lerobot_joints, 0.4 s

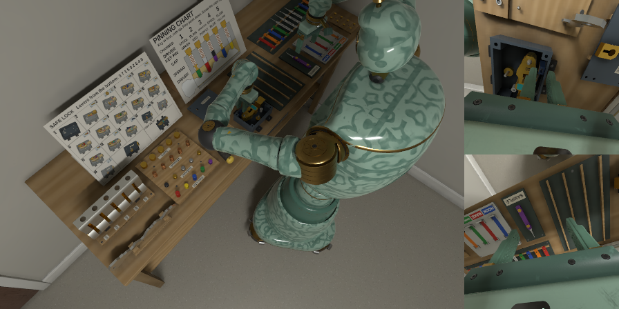R joints 119 69 -118 126 -116 97 -144, 370 -306 1048, 0 0 -100, 17 99 0, 83. L joints 74 18 -87 95 105 -107 21, 426 35 922, -2 0 -100, 100 -1 -2, 18. Torso joints 377. Base. Camera 28 653 1950, 25 -37 -89, -78 -63 4
{"right_j1.pos": 118.9, "right_j2.pos": 68.6, "right_j3.pos": -117.5, "right_j4.pos": 126.4, "right_j5.pos": -115.8, "right_j6.pos": 97.1, "right_j7.pos": -144.2, "right_grip.pos": 75, "left_j1.pos": 74.4, "left_j2.pos": 17.8, "left_j3.pos": -87.2, "left_j4.pos": 95.2, "left_j5.pos": 105.2, "left_j6.pos": -107.4, "left_j7.pos": 20.7, "left_grip.pos": 17, "t1.pos": 377.2, "forward.pos": 0.0, "left.pos": 0.0, "turn_left.pos": 0.0}

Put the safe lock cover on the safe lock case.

{"right_j1.pos": 118.9, "right_j2.pos": 68.6, "right_j3.pos": -117.5, "right_j4.pos": 126.4, "right_j5.pos": -115.8, "right_j6.pos": 97.1, "right_j7.pos": -144.2, "right_grip.pos": 75, "left_j1.pos": 75.3, "left_j2.pos": 17.9, "left_j3.pos": -87.1, "left_j4.pos": 95.7, "left_j5.pos": 106.5, "left_j6.pos": -108.0, "left_j7.pos": 21.3, "left_grip.pos": 17, "t1.pos": 377.1, "forward.pos": 0.0, "left.pos": 0.0, "turn_left.pos": 0.0}
